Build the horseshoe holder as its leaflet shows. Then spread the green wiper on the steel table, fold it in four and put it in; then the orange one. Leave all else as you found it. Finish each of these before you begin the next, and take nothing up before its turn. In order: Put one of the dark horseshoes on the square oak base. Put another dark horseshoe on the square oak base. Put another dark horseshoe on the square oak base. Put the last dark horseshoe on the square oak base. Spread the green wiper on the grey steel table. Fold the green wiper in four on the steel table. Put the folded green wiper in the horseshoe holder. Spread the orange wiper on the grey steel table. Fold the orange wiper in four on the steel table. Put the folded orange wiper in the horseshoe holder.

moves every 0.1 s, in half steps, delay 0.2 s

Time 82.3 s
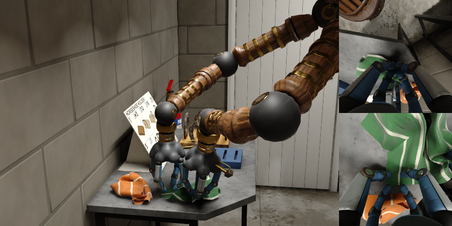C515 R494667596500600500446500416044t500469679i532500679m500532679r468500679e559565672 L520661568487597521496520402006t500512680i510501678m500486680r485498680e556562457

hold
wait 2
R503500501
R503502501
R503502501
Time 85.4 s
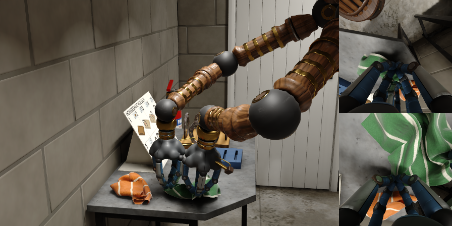C515 R494664596500600500446500416007t500488680i513501680m500515680r487501680e559564673 L520658568487597521496520402006t500512680i510501678m500486680r485498680e556561457

L501498502
hold
hold
hold
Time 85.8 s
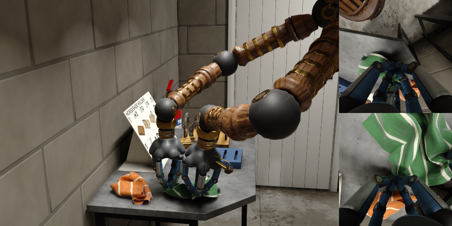C515 R494663596500600500446500416007t500488680i512501680m500514680r487501680e559564673 L520658568487597521496520402006t500512680i510501678m500486680r485498680e556561457

hold
R511478509500504500500e498488513 L507480502496506499500
R522454516500506500500e500480532 L511460502490512497500
R530430526500508500500e505476547 L516444503487518494500
R538416529500510500500e508472554 L518436502485520493500
R539408533500510500500e509468556 L520428502483522493500
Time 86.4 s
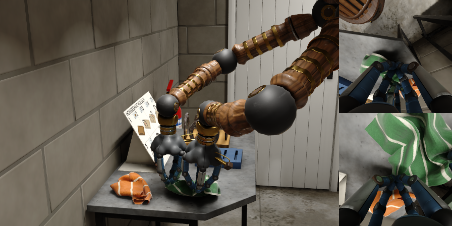C515 R496659598500600500444500417007t500488680i512501680m500514680r487501680e559561678 L521654568488598518492517402006t500512680i510501678m500486680r485498680e553557458

R543410532499510498500e509468552 L522424503483524493500
R544410529499510498500e510468547 L520422504482524491500
R546412529501510497500e511470545 L518422504485524493500
R548414530501510497500e512470542 L520422508490524495500
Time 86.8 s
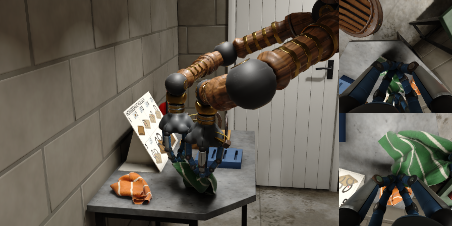C515 R504640604499600500438499421007t500488680i512501680m500514680r487501680e562554691 L525639568495600508476506403006t500512680i510501678m500486680r485498680e543543462

R554416528499512498500e515472544 L518422511495524498500
R556416527499512498500e516472541 L518422511497526499500
R558416527501512497500e515472537 L519422513500526500500
R558416527501512497500e514470535 L522424514500526500500
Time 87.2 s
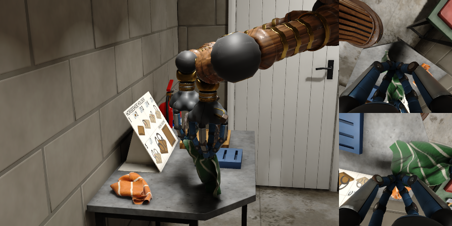C515 R515621611498600500432499427007t500488680i512501680m500514680r487500680e566548702 L529621569499600500459500409006t500512680i510501678m500486680r485499680e536530467

R558420527501512497500e516472535 L524426515499526498500
R567428528501512497500e520478535 L529430518499528498500
R575442529499512498500e526476540 L536438519500528500500
R587466527499510498500e529458549 L553462524500524500500
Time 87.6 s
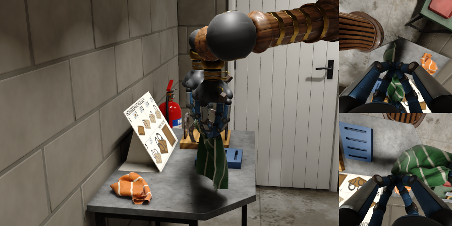C515 R527603616498600500426499433007t500488680i512501680m500514680r487500680e570541711 L534605572499600501441500419006t500512680i510501678m500486680r485499680e534518469

R598488528501510497500e533466548 L568486527499522498500
R599506525501508496500e537494540 L575502527499520498500
R599514523499508496500e542514536 L573510528500518500500
R599516523499508498500 L568514525500516500500
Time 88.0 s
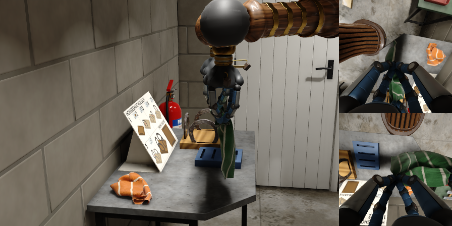C515 R546595623498600500420498440007t500488680i512501680m500514680r487500680e577534721 L544596577499600501426500432006t500512680i510501678m500486680r485499680e530513474

R597516524501506497500 L563514523499514498500
R580514517501506497500 L553512518499512498500
R556510510 L541508514500508500500
R529504505 L523504507
